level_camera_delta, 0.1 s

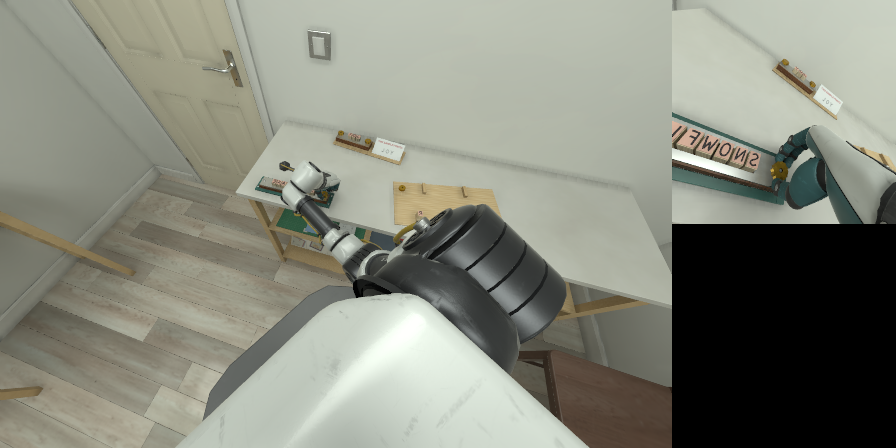R -43 668 542, -1 100 -1, 50 1 87, 20, tips 14 30 124, 24 65 125, 7 65 125, -10 42 56, -22 41 51. Base. Head -43 58. Camera 708, 0 85 52, 100 0 0

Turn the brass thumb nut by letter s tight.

R499500500500561498485t503513497i499492498m500494498r500500500l500501500 B500500500
